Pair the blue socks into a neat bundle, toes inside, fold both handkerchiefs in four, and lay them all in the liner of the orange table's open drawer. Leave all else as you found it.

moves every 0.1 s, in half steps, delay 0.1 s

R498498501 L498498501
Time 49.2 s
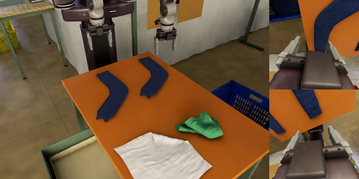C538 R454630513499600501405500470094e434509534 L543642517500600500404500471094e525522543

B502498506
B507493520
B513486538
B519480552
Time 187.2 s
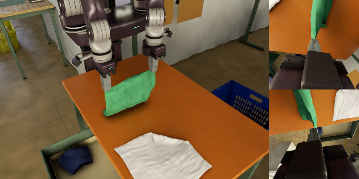C538 R474624410500600501553501416002e459505438 L521626442499600501447499585002e519509478

R531540437 L532540436
R532538439 L534538438
R533536440 L535536439
R535536442 L536534438
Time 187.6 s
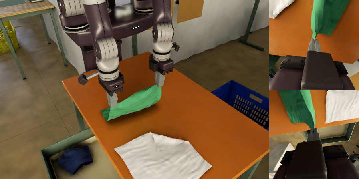C538 R482634395500600501554501416002e465519427 L529636427499600501447499585002e524524467

R535536442 L538534436
R533534449497500500500 L535532442
R518528475492500496500 L521524463493500498500
R500520506486500493500 L508518491487500498500
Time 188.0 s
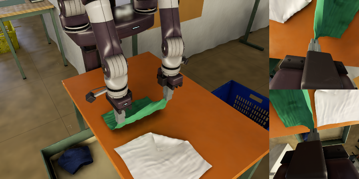C538 R488641384500600501553501415002e468528422 L535642415499600501447499585002e527535463

R481518537480500488500 L488514526478500495500
R473520555474500485500 L475514550471500496500
R468526558471500485500 L468518561466500494500
R471530556470500486500 L472524560466498494500
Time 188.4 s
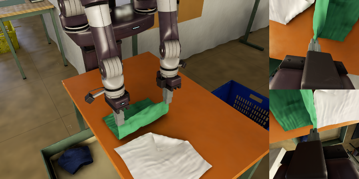C538 R485646389507599487553485416002e467526424 L534647418502599486447513584002e526532465

R474536553467500483500 L474530556465500496500
R478538548469500482500 L476532549463500497500
R480536538470500483500 L478532542463500497500
R483532530471500485500 L483528533466500497500
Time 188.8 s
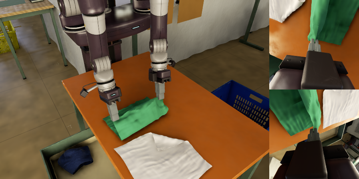C538 R479654401518592466550462422002e466531425 L528653430505592462447535578002e523532466

R490518519481500490500e498546501 L490516519479500500500e498532494
Le499516493
hold
L503498500
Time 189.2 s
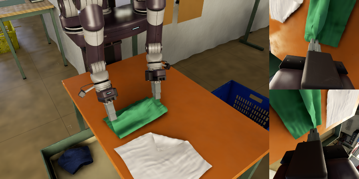C538 R477658405525585454546448428002e466540424 L525657435505585448447546571002e521539465

hold
hold
R486506514496500501500 L488506513497502500500
R472514526 L474514525496502501500
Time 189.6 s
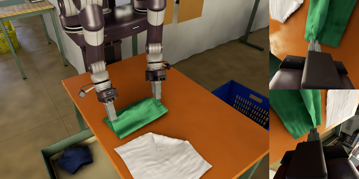C538 R477658405525585454546448428002e466540424 L525657435505585448447546571002e522539465

R465520533493502501500 L466518531495502504500
R465520533493502501500 L465518533494502505500
R465520533493502501500 L467520533494502505500
R466518531494502502500 L469520531494502505500
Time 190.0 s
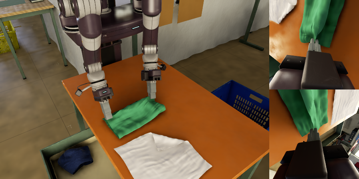C538 R471662411524584451546445430002e464547423 L519661440502584445447548570002e517544464

R468518530494502502500 L469518529495502507500
R471516527494502502500 L472516526495502507500
R481510518 L483510517
L495502510
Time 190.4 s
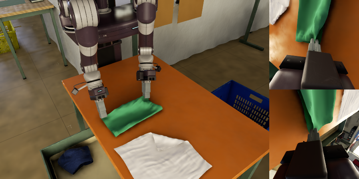C538 R464666417522582447546443432002e461556422 L512665446498581442446548569002e512551464

hold
hold
hold
R498498501499500498513 L500500503500498500513
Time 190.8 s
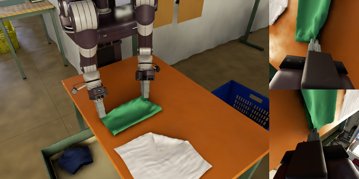C538 R464666417522582447546443432002e461556422 L512665446497581442446548569002e512551464

hold
hold
hold
R501494504 L500496503
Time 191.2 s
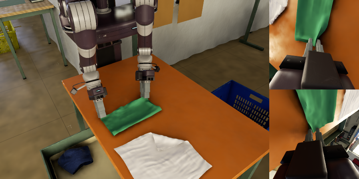C538 R463666417523581447546443432015e460556422 L512665446498581442446548569015e512552464

R494472518501500502500 L500484513
R487448532508500504500 L501468523
R493432532525502508500 L502454530507502499500
R505428525540508510500 L500448528516500500500
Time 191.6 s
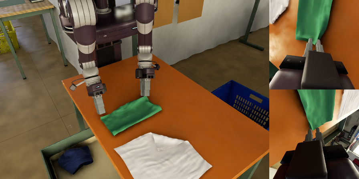C538 R462661420522583449546445431015e460551423 L512662448498581442446548569015e512549464

R528444521545522504500 L506448519527498501500
R550468518541538496500 L512452508534496500500
R564488517535548492500 L527458495537490500500
R570498517528554487500 L541468489534486500500
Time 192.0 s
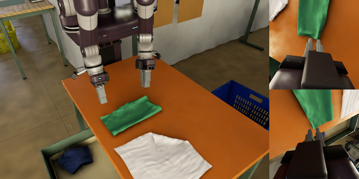C538 R467650425514595472535468412015e465527429 L513652452499590456445536576015e513532468

R571502519524556488500 L554478483527480501500
R571502519522556492500 L561486480520478502500
R572500517522558495500 L564492480515476503500
R572502517521558498500 L564494480515476503500
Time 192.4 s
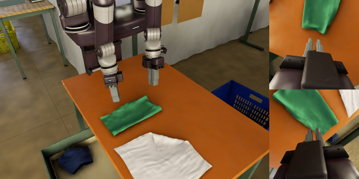C538 R481651428512598483496484401015e475525436 L524647449502597475435520573015e521522471

R572502517520558499500 L566492478515476503500
R571502519517558501500 L563492478514478504500
R571502519515558503500 L561492480514478504500
R574504519514560504500e538514526 L564494483514478504500
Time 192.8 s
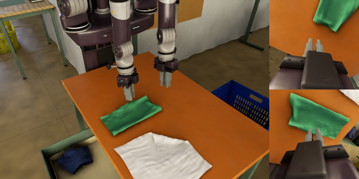C538 R498652431506600494450498413015e487526443 L539646443503599488422509562015e532523471

R578508518511558507500e537524529 L558494482511478504500e524510498
R581512518508552506500 L550494484511480504500
R569520520505534503500 L541494489508486504500
R551526514504516502500 L529496491507490502500
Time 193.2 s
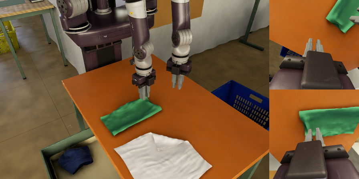C538 R512654434501600499423500436015e493530447 L549645440501600497414502551015e538525471

R528518508 L516498494
R508506504 L504498499502498499500
hold
hold
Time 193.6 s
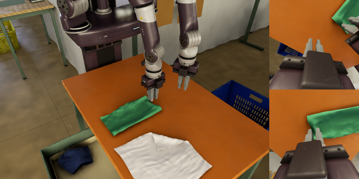C538 R519658436499600501419500442015e497535449 L554645438500600500412500547015e540527471

hold
hold
hold
R497500500
hold
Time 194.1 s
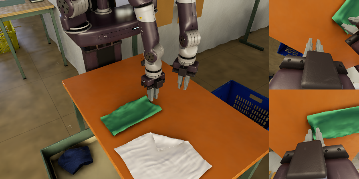C538 R519657436500600501419500442015e497535448 L554644439500600500412500547015e540527471

hold
hold
R494516505497502503514
R486536509495502504500
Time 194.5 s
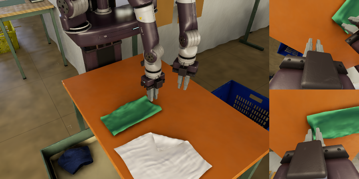C538 R519659436499600500418499442029e497536449 L554644439500600500412500547015e540527471

R486544509
R490540506498498501500
R494534505498498501500
R495528504498500501500
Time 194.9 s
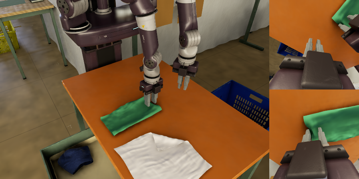C538 R517668437497600498419497442029e500544449 L554644439500600500412500547015e540527471

R498520501
R498516501
hold
hold
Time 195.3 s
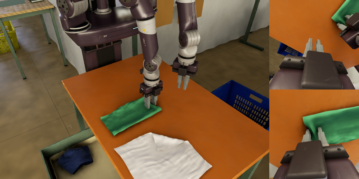C538 R517670437498600498419497442028e500546448 L554644439500600500412500547015e540527471

hold
hold
R496512501498500501495
hold
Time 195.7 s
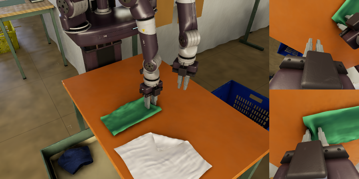C538 R517670437498600498419497442028e500546448 L554644439500600500412500547015e540527471

hold
R496512501500500503495
hold
R494512500500500503495
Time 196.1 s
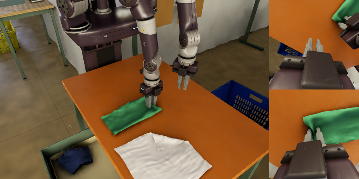C538 R517670438498600498419497442018e500546448 L554644439500600500412500547015e540527471

hold
R493512501498500501496
hold
R493512501500500503497
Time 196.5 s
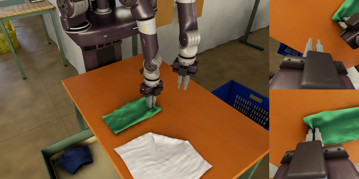C538 R517670438498600498419497442010e500546448 L554644439500600500412500547015e540527471

hold
R493512501500500500497
hold
hold
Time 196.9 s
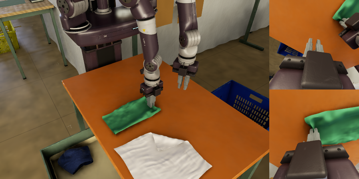C538 R517670438498600498419497442003e500546448 L554644439500600500412500547015e540527471

hold
R493512501500500503497
hold
hold
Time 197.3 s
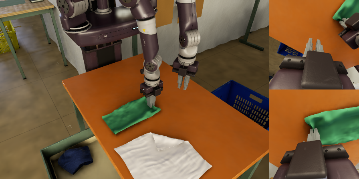C538 R517670438497600498419497442002e500546448 L554644439500600500412500547015e540527471

R493512501500500500504
hold
hold
R493512501498500501527
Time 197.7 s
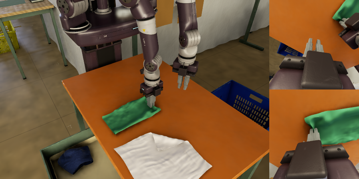C538 R517670438498600498418497442002e500546448 L554644439500600500412500547015e540527471

R493510501
R496510501
R496508501
hold
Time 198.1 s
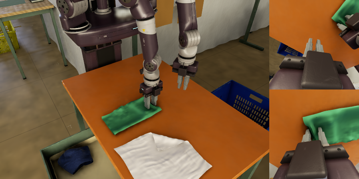C538 R517670437498600498419497442029e500545448 L554644439500600500412500547015e540527471

R496504501
R494496502500500500500
R494486502502500499500
R494478500
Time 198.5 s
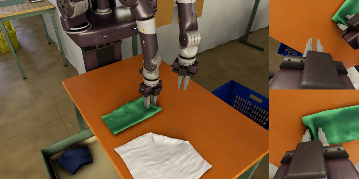C538 R516669438498600499418498442029e500544448 L554644438500600500412500547015e540527471

R496474501502500499500
R494474502503500497500
R496476501
R497486500
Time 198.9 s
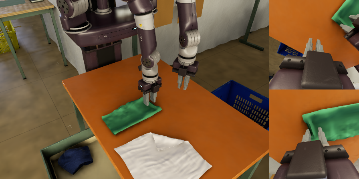C538 R516664438499600500418499442029e498540448 L554644439500600500412500547015e540527471

hold
R498498501
hold
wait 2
R493510501500500500497
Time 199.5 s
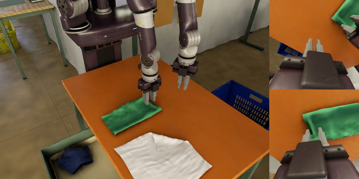C538 R515663437499600500418499442029e498539448 L554644439500600500412500547015e540527471

R489522499
R494528502
R504528507
R506524508
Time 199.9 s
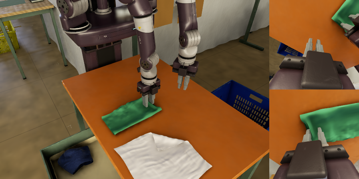C538 R515668438499600500418499442026e498542447 L554644438500600500412500547015e540527471

R504518505
R500510503
hold
R497510503500500500500
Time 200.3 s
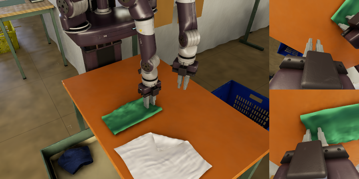C538 R516670438500600500418500442026e499545447 L554644439500600500412500547015e540527471

hold
hold
R497510503500500500495
hold
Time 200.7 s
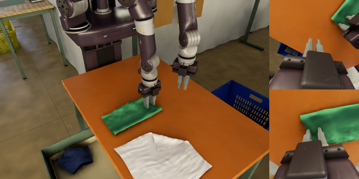C538 R516670438500600500418500442026e499545447 L554644439500600500412500547015e540527471

hold
R497510503500500500495
hold
R494510502500500503495
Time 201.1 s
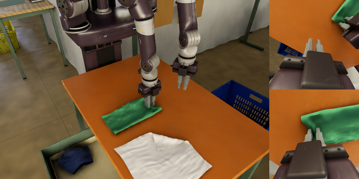C538 R516670438501600500418501442017e499545447 L554644439500600500412500547015e540527471

hold
R494510502500500500496
R494510502500500500500
R494510502500500500497
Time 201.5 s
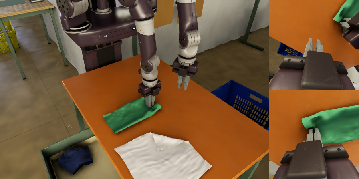C538 R516670438501600500418501442007e499545447 L554644439500600500412500547015e540527471

hold
hold
hold
R494510502500500503497
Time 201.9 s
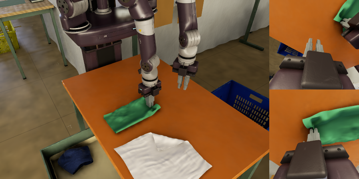C538 R516670438501600500418501442002e499545447 L554644439500600500412500547015e540527471

hold
hold
R494510502500500500504
hold
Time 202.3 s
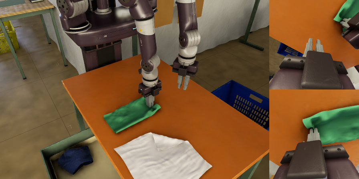C538 R516670438500600500418500442002e499545447 L554644439500600500412500547015e540527471

hold
R494508502500500500540
R494506502500500500540
R496504501500500500518
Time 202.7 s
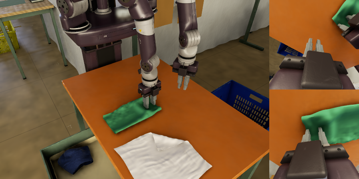C538 R516670438501600500418501442042e499545447 L554644439500600500412500547015e540527471

R496500501
R494496502
R497490503500500500500
R500482497
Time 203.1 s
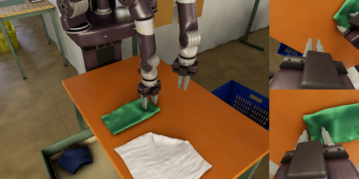C538 R515669438500600500418500442049e499544447 L554644438500600500412500547015e540527471

R504476492
R505474490
R505476490
hold
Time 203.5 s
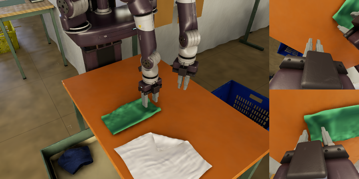C538 R516665437500600500418500442049e498541447 L554644439500600500412500547015e540527471

R500494497
hold
hold
R500514500
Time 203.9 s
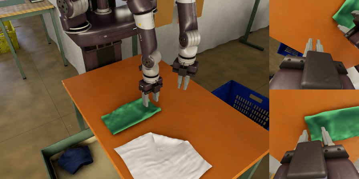C538 R517663436500600500418500442049e498540447 L554644439500600500412500547015e540527471

R500528497501498502500
R500530497
R497524500
R497518503
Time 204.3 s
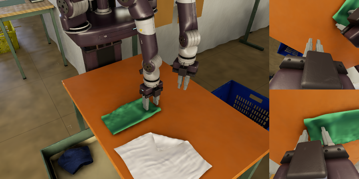C538 R517669435499600501419500441049e499544446 L554644438500600500412500547015e540527471

R498514501
R498512501500500500497
R498512501500500500509
R498512501502500499490
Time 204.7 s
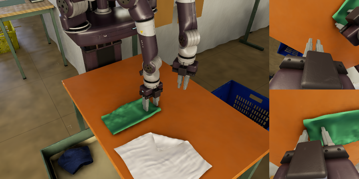C538 R517670435498600500419499442046e499546446 L554644439500600500412500547015e540527471

hold
R498512504503500497509
hold
R497512503502500499500
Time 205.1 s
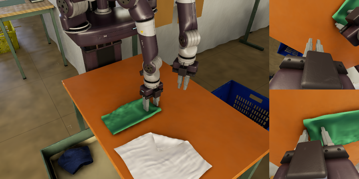C538 R517670435499600500419499442048e499546446 L554644439500600500412500547015e540527471

hold
hold
R495512504502500499495
hold
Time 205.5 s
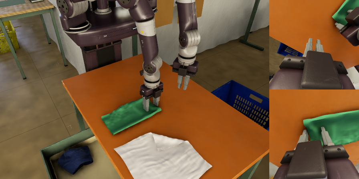C538 R517670435498600500419498442047e499546446 L554644439500600500412500547015e540527471

R497512503503500497495
R497512503503500497495
hold
R498512504502500499495
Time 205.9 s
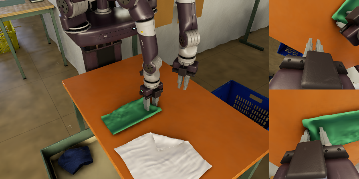C538 R517670435498600500419499442038e499546446 L554644439500600500412500547015e540527471

hold
R497512505502500499495
hold
R497512505503500497495
